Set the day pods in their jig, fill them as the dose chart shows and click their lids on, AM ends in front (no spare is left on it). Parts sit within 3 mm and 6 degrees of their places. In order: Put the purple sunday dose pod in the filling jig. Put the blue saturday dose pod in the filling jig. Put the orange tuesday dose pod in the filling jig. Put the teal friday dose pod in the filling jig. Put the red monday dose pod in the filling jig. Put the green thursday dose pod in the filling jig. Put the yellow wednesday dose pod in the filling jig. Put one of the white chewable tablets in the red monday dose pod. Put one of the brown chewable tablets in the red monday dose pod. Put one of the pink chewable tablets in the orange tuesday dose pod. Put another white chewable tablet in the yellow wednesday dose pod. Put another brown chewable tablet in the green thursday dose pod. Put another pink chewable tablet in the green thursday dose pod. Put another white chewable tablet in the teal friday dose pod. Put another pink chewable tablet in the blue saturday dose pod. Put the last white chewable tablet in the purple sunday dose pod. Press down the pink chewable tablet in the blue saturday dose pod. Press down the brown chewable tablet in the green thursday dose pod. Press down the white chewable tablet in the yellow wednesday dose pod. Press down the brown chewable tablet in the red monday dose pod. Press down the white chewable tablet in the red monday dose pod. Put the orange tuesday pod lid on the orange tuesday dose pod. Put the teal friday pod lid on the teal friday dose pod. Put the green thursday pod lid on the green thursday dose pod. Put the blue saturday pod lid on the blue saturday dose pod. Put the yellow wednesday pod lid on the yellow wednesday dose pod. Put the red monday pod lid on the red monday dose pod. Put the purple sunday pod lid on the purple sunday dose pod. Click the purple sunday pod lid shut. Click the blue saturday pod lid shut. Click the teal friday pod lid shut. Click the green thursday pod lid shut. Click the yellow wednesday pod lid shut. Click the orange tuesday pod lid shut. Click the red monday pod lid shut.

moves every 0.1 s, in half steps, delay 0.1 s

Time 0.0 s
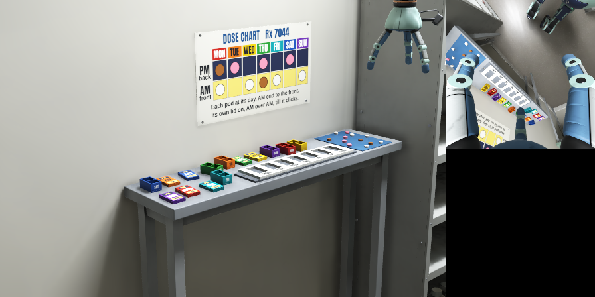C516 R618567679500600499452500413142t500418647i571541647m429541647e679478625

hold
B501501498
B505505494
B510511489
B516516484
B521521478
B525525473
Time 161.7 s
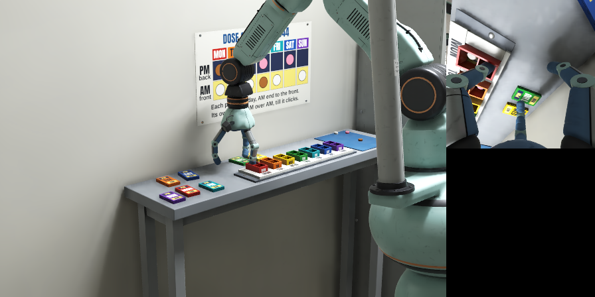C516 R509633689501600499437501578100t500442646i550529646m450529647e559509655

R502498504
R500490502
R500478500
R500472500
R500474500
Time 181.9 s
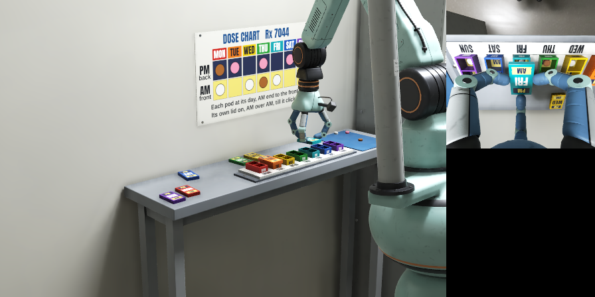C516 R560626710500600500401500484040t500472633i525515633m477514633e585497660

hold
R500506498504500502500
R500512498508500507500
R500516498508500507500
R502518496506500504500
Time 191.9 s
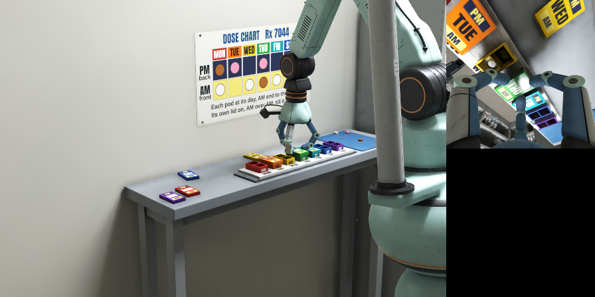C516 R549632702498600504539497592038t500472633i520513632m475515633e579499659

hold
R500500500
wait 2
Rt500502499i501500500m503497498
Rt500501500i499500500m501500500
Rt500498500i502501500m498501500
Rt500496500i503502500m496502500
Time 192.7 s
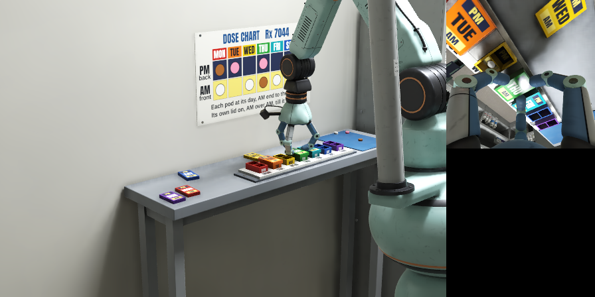C516 R549632702498600504539497592038t500472633i520513632m475515633e579499659

Ri504502500m497501500
Rt500499499i505502500m499500499
hold
hold
hold
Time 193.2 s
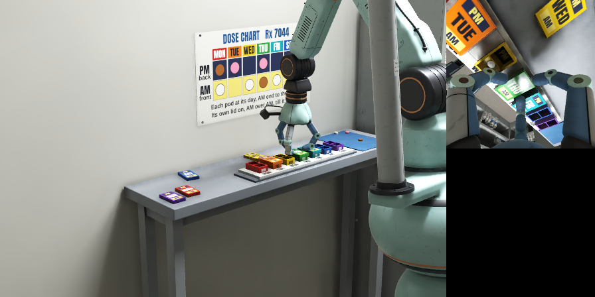C516 R549632702498600504539497592045t500469633i526515632m473516633e579499659

hold
R496488498500498500500t500499500i502501500m499500500
R488476495500496500500
R469478486500490500500
R449488477500482498500
R428496467500474498500
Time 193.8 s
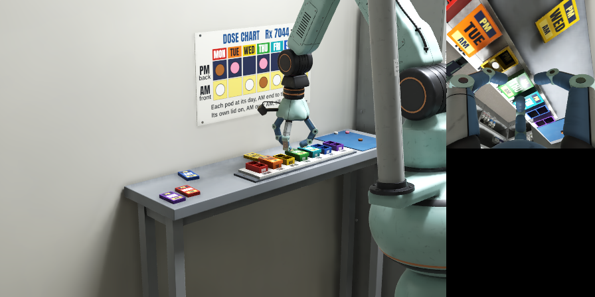C516 R545628700498600504534497594048t500468633i528516632m473516633e578497655

R412500460498470498500
R403500457498468498500
R401500457498468500500
R401500455498466500500
R401500455498466500500
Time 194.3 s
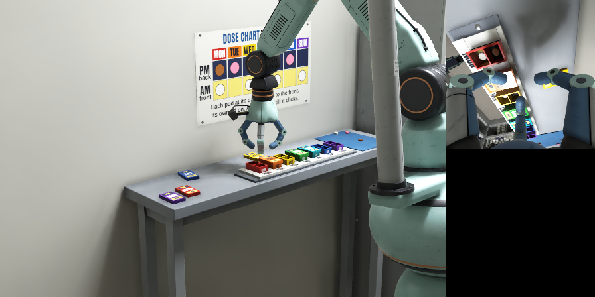C516 R520628689499600503506497600048t500468633i528516632m472516633e566502651

R401500455498466500500
R401502455498466500500
R401502455498466500500
R405500458498466500500
R410500460498468500500
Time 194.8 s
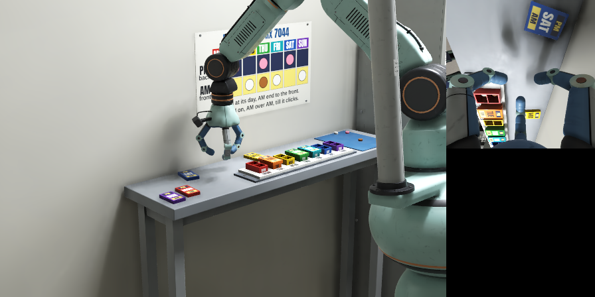C516 R493628677500600501473499596048t500468633i528516632m472516633e552511647

R418502463498472500500
R438510472500478502500
R459518481500486502500
R479520491
R492518497500498500500
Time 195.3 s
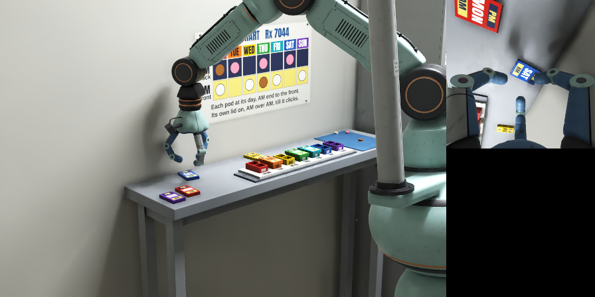C516 R476631670500600500454500589048t500468633i528516632m472516633e543520645

R500512500
R500504500
R500500500
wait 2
R502506500498500502500
R502514500
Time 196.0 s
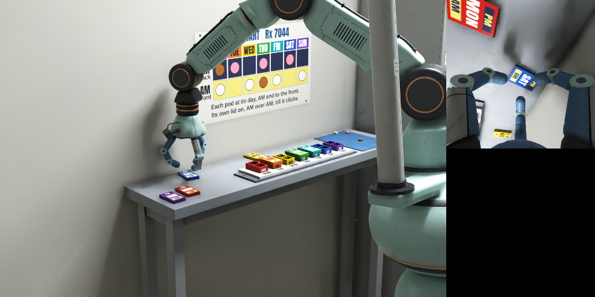C516 R476633670500600500454500589048t500468633i528516632m472516633e542521645

R502522500
R500528500
R500526500
R500516500
R502508500
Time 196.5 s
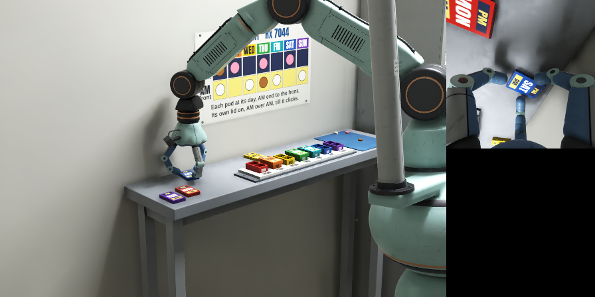C516 R476638670500600499454500589048t500468633i528516632m472516633e541524646

hold
R500500500
Rt500504500i495497500m504498500
hold
Rm504498500
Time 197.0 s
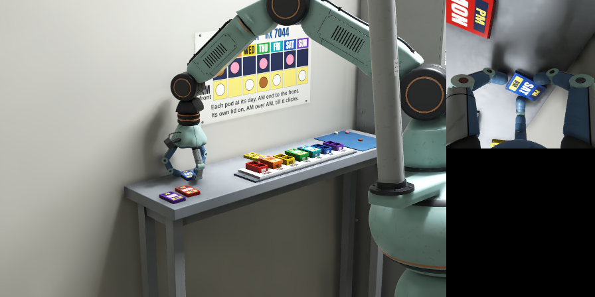C516 R476639670499600499454500589042t500471633i525515633m475515633e541524646

Rt500506500i496498500m504497500
Rt500506500i500501500m500500499
Ri500501500m500500499
Rt500500499i497498498m503499498
Rt500499499i494496497m506497498
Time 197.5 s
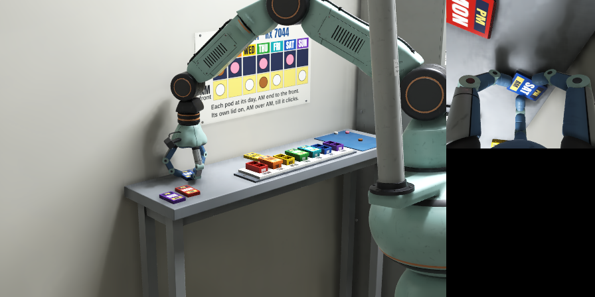C516 R476639670499600499454500589038t500477633i525515633m475514632e541524646

R500498500t500499499
R500486500t500501499i495498498m505498498
R500470500m505499498
R502448500
R504434502
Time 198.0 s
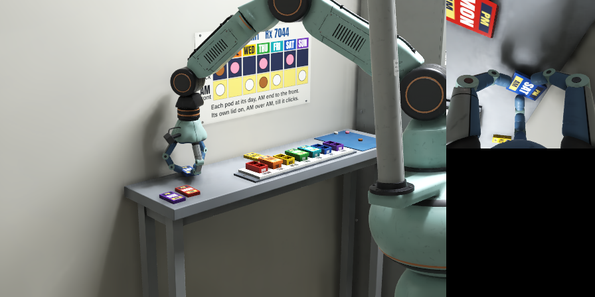C516 R476633670499600499454500589038t500475632i525512633m475513633e543521645

R517444509
R533468516500498500500
R556486526500496500500
R574496535500496498500
R587500542500496498500
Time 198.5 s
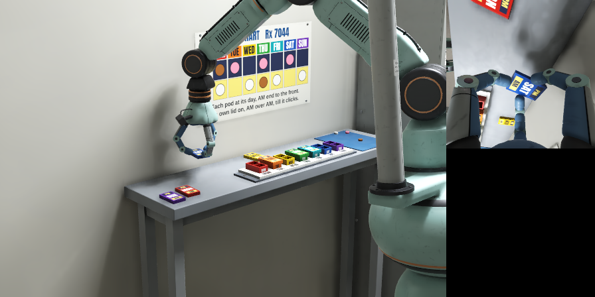C516 R488625675499600500452500588038t500475632i525512633m475513633e552511646

R591500542500494500500
R595498542500494500500
R595498544500494498500
R595500546500494498500
R597500547500494498500
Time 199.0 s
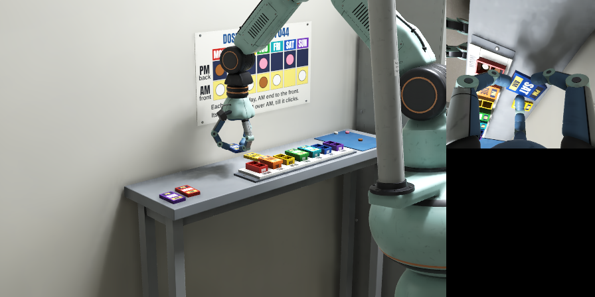C516 R514625687499600499447500585038t500475632i525512633m475513633e565502651

R595500544500494498500
R595500544500494498500
R595500544500494498500
R597500547502494498500
R597500545502494498500
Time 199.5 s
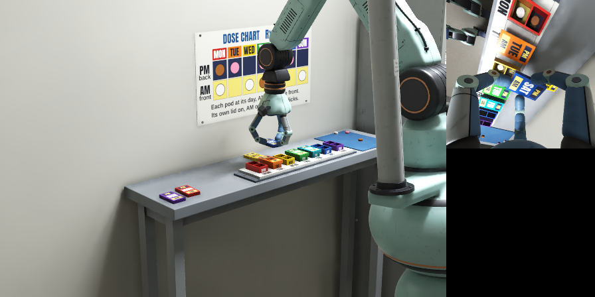C516 R540625699499600499442500582038t500475632i525512633m475513633e578497655

R595500542500494498500
R597500545500494498500
R593500544500496498500
R586500540500496498500
R572502535500496498500
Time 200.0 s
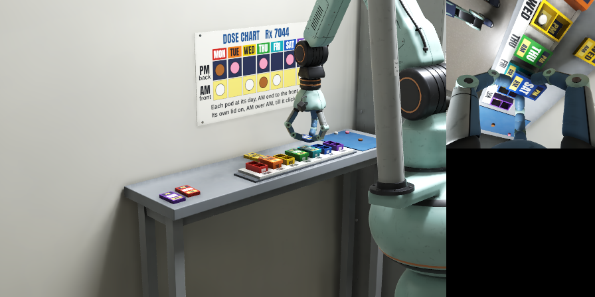C516 R565625710499600499438500579038t500475632i525512633m475513633e588496659

R549506523
R531510514502498498500
R514508507
R504502502
R500500500500500500500
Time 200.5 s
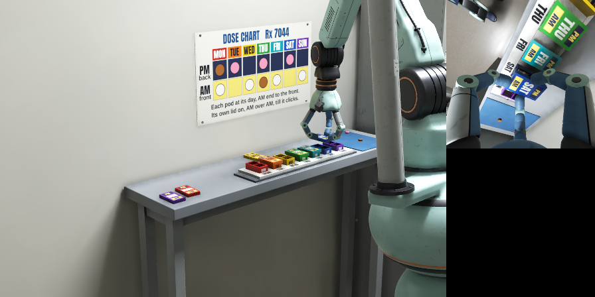C516 R573626713500600500437500578038t500475632i525512633m475513633e591496662

hold
hold
hold
R498504500500502500500
R498512502
R500516502500502500500
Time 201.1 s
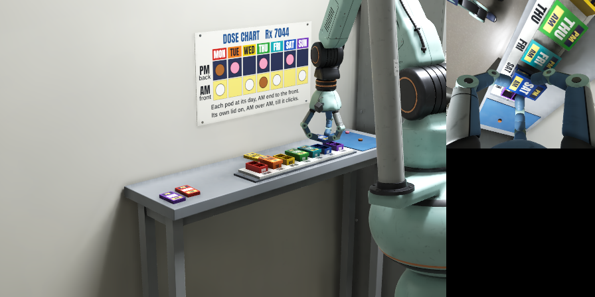C516 R573627713500600500437500578038t500475632i525512633m475513633e590497663

R500518502500502500500
R500518500
R500518500
R500514500
R500508500
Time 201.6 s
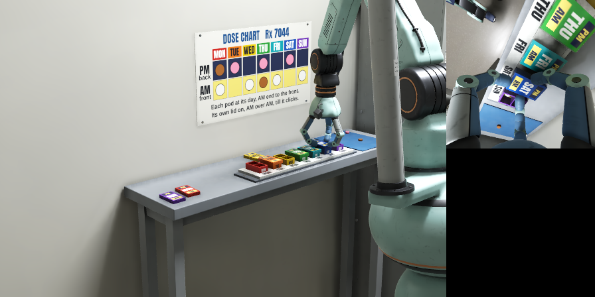C516 R573632714500600500438500579038t500475632i525512633m475513633e589499666

hold
hold
R500500500
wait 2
Rt500501500i497499499m503499499
Rt500500501i499500500m501500500
Rt500498500i502501500m498501500
Rt500496500i503502500m497502500
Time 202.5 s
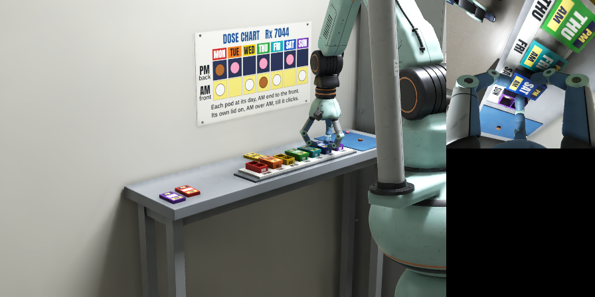C516 R573632714500600500438500579038t500475632i525512633m475513633e589500666

hold
Rt500497500i501501500m499501500
Rt500498500i500501500m500501500
hold
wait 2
R496488500t500498501i501501500m499501500
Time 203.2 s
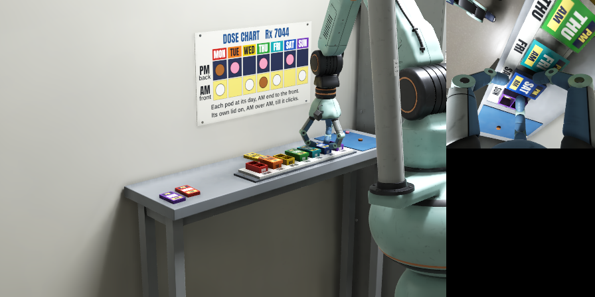C516 R573632714500600500438500579045t500470632i527515633m473515633e589500666

R490478499
R474480496t500498500
R456486495500498500500t500499500
R432492495500496500500
R414498494500496500500
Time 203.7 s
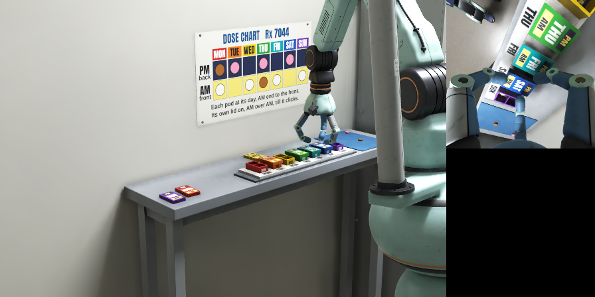C516 R566628713500600500437500578048t500468633i528515633m472516633e586499663

R404502494500496500500
R402500494500496500500
R402500494500494502500
R402500492500494502500
R410500492
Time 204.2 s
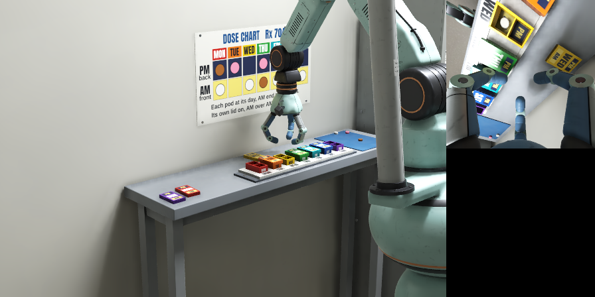C516 R539628712500600500434500575048t500468633i528515633m472516633e574504663

R424502495500496502500
R444512496
R464520498500498500500
R482520499
R494516500
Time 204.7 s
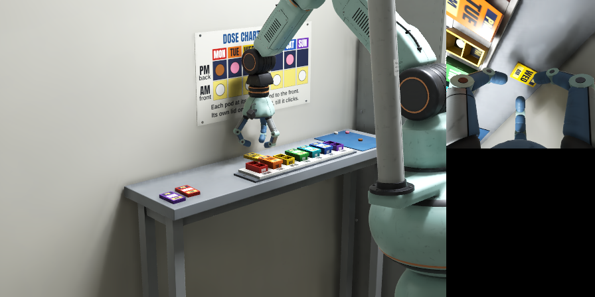C516 R523631711501600500432501573048t500468633i528515633m472516633e566510664

R500508500
hold
hold
hold
hold
R502506500
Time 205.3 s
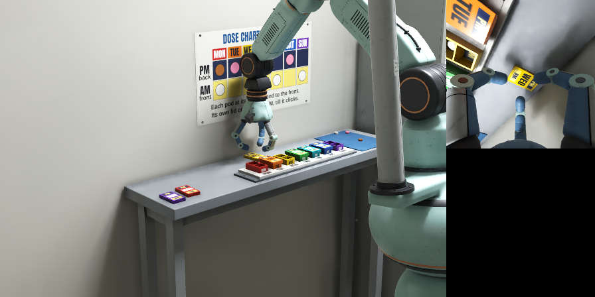C516 R523633711500600500432500573048t500468633i528515633m472516633e566511664

R504514500500498502500
R504524500
R502530500
R500526500
R500518500
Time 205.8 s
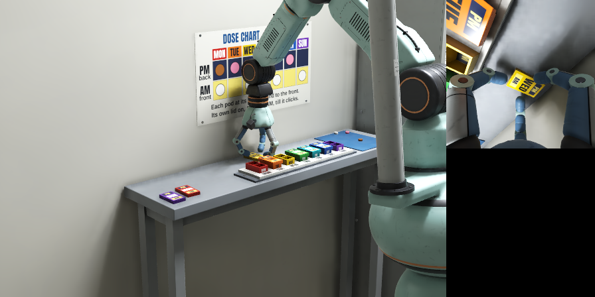C516 R524638711499600500431500573048t500468633i528515633m472516633e565514666

hold
hold
Rt500504500i496498500m504498500
hold
Ri495498500m505498500
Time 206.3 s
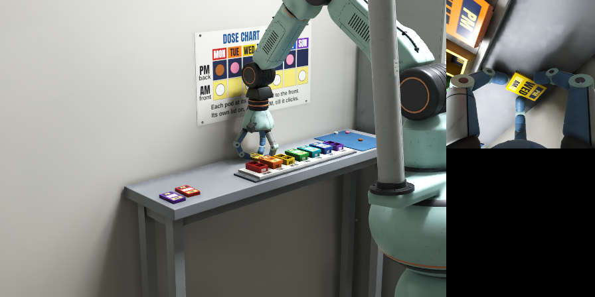C516 R524639711499600500431500573043t500471633i526514633m474514633e565514666

Rt500506500i495498500m505498500
Rt500506500i499500500m501500500
Rm500500499
R500502500t500500499i496498498m504498498
Rt500500498i494496497m506497497
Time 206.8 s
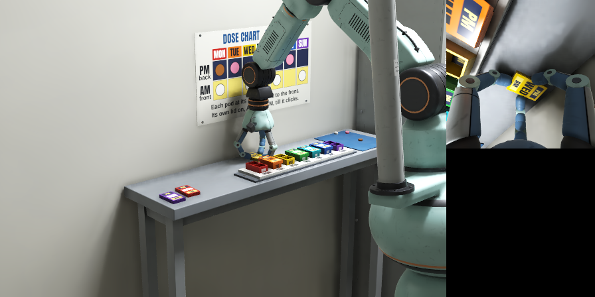C516 R524639711499600500431500573038t500476633i525514633m475514633e565514666

R500498500
R500486500i494498497
R500468500
R502444498t500501500m506499498
R504430494i494500498
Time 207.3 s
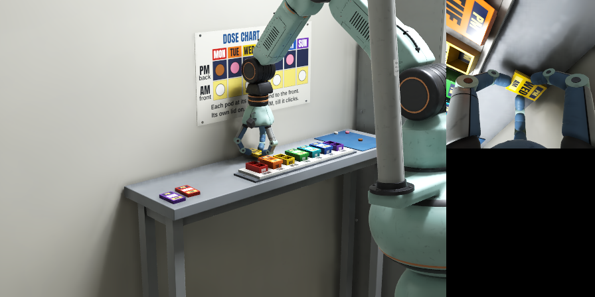C516 R524633711499600500431499573038t500475632i525512633m475513633e567510664

R515446483500502500500
R528470468
R548488447500504498500
R561496434500508498500
R563500430498508500500
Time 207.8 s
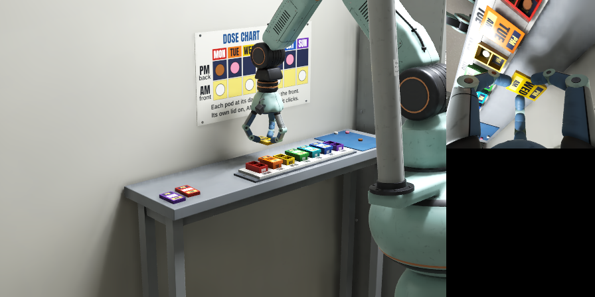C516 R534625700500600501434499575038t500475632i524513633m475513633e574499655

R556502440498506500500
R541506457
R526510474500502500500
R511508487
hold
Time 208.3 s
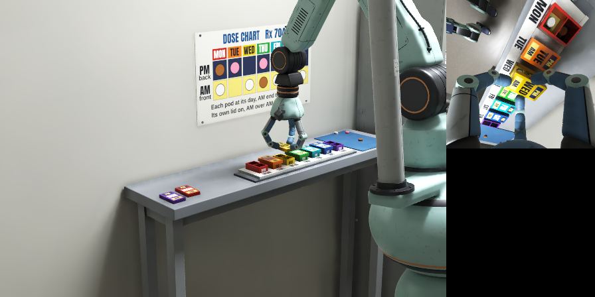C516 R543626689499600501437499577038t500475632i524513633m475513633e579494651

R500500500498500498500
Rm507500497
Ri494500497
hold
Ri494498498m505498498
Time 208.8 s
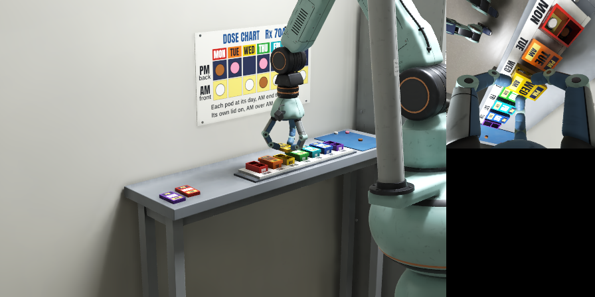C516 R543626689500600500437500577038t500476632i525513633m475513633e579494651

hold
Ri494498498
R500506500
R498512500t500501499
R498516500
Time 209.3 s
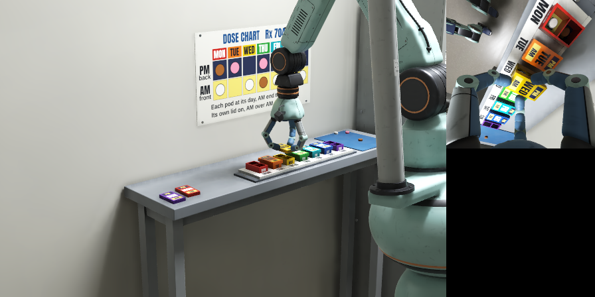C516 R543628689500600500437500577038t500475632i524513633m475513633e578495651

R500518500
R500518500m506499498
R500518500
R500512500
R500508500
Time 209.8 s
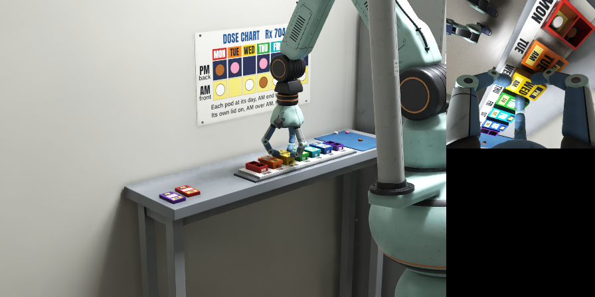C516 R543632689500600500437500577038t500475632i524513633m475513633e576497654

hold
Rt500501500
hold
hold
hold
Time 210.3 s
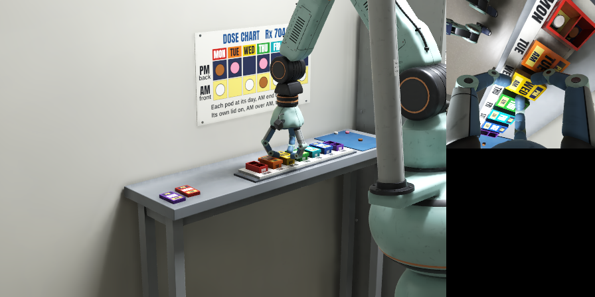C516 R543632689500600500437500577038t500475632i524513633m475513633e576497654

Ri497499499m503499499
Rt500500499i499500500m501500500
Rt500498500i502501500m498501500
Rt500496500i503502500m497502500
hold
Rt500497501m499501500
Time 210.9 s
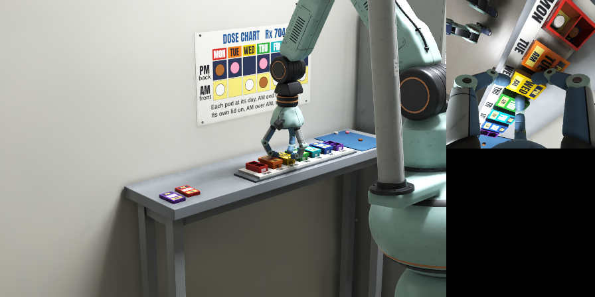C516 R543632689500600500437500577043t500472632i527514633m473514633e576497654

Rt500498501
Ri500501499
Rt500499500
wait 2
R496488498500502500500t500498500i501501500m499501499
R491476491
R473478478
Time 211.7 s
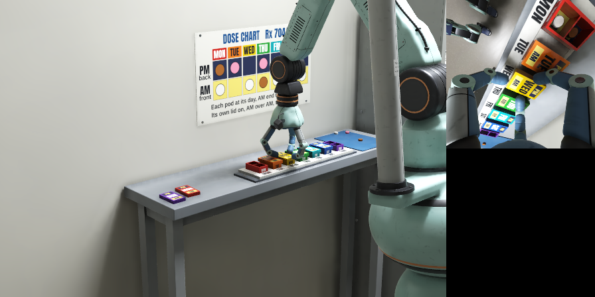C516 R543631689500600500437500578046t500469633i527516633m473515633e576496652

R456486465m500501500
R437494452500502500500
R422498439
R414502432500502502500
R412500430500502502500
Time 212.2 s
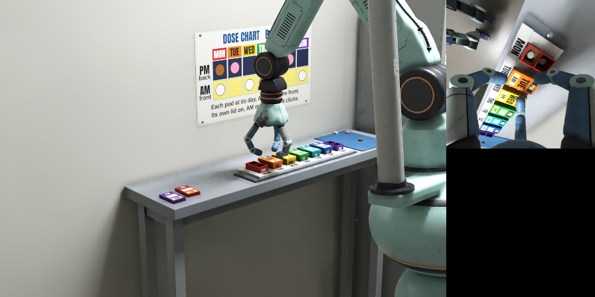C516 R527628676500600500438500579048t500468633i528516633m472516632e569497646

R412500430
R412500432498502502500
R414502432498504502500
R414500430
R412500430500502500500
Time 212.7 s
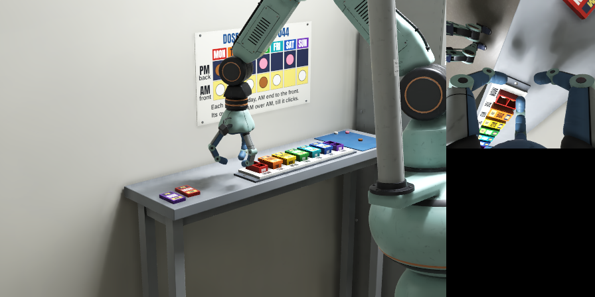C516 R503628658500600500440500580048t500468633i528516633m472516632e557502638

R412500432500502502500
R418502436
R428502441498502502500
R443508454
R462516469
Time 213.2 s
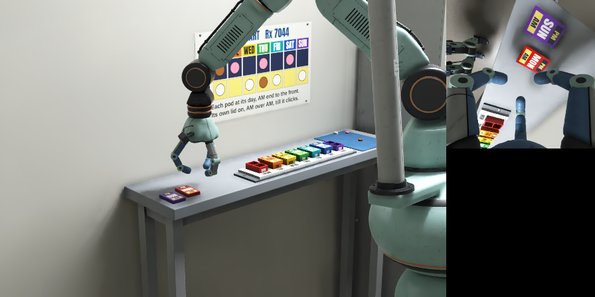C516 R481628641500600500442500581048t500468633i528516633m472516632e546510631

R481520485
R492520495
R498512500
hold
hold
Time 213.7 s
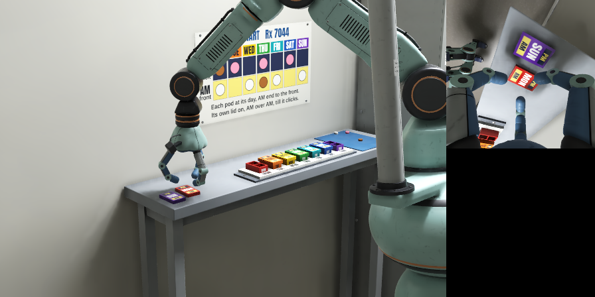C516 R477633638500600500442500581048t500468633i528516633m472516632e543513630

hold
hold
R502506500
R502514500
R502522500500500498500
R502528500
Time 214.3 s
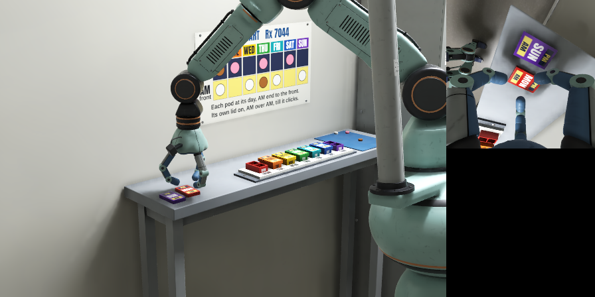C516 R478635638500600500442500581048t500468633i528516633m472516632e542515630

R500526500
R500518500
hold
R500502500
Rt500504500i495497500m504498500
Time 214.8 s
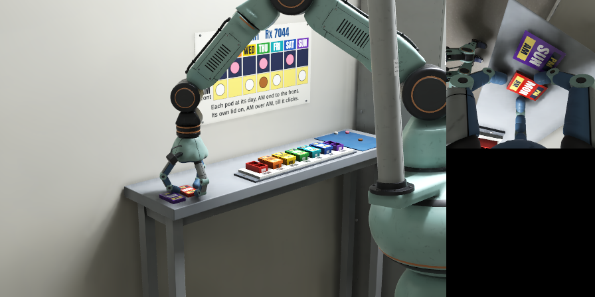C516 R478639638500600500442500581048t500468633i528516633m472516632e540517631

hold
Rm504498500
Rt500505500i496498500m504498500
Rt500506500i499500500m501500500
Ri500501500m500500499
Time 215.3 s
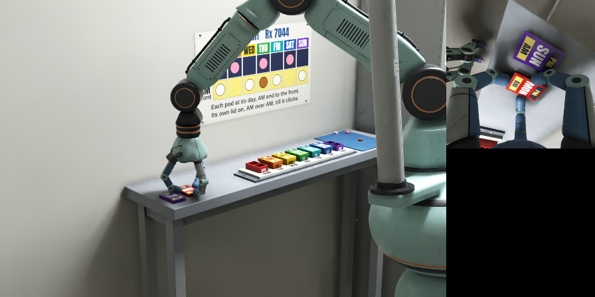C516 R478639638500600500442500581039t500475633i525513633m475514633e540517631

Rt500499500i498500499m502499499
Rt500500499i495497498m505497498
R500498502i494496497
R500488500i495497497
R500472500t500501499
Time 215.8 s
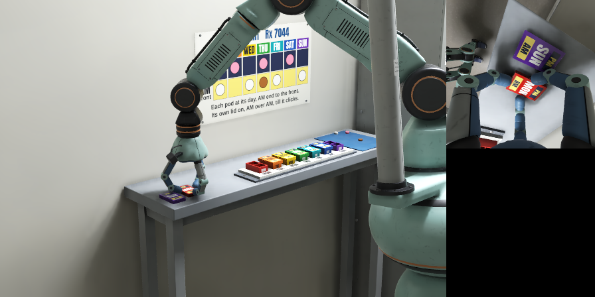C516 R478638638500600500442500581038t500475632i524512633m475513633e540516631

R500450500i495499498
R504434502
R513444509
R525464520
R544484535500498500500
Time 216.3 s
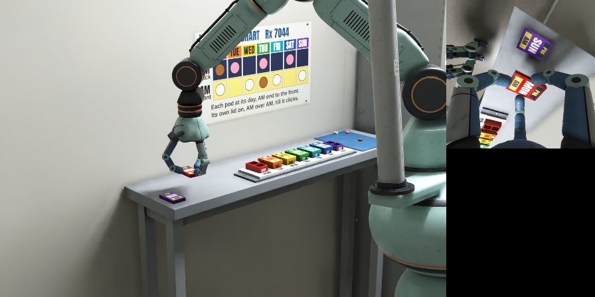C516 R481625640500600500442500581038t500475632i524513633m475513633e547508631

R559496546
R573500555500498500500
R580500561500496498500
R582500564m506499497
R582500564502498498500
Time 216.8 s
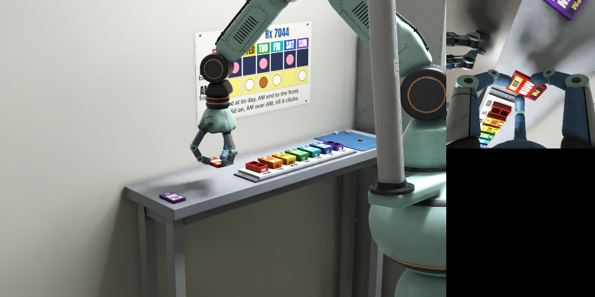C516 R500625655500600500440500580038t500475632i524513633m475513633e558501637

R582498564502496500500
R580500561
R571502553500498498500
R557502544
R540506531
